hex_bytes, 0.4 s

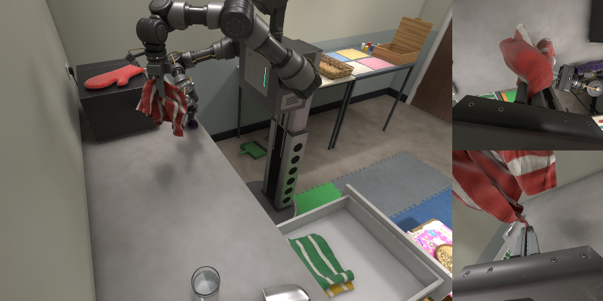R -188 631 959, -6 17 -98, -81 57 14, 2. L -228 439 878, 0 100 0, 2 0 100, 4. Camera 1739, 0 63 78, 100 0 0

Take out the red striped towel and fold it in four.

8A47FA71B79C5BD64DFFF7657329847F98176B1FF1
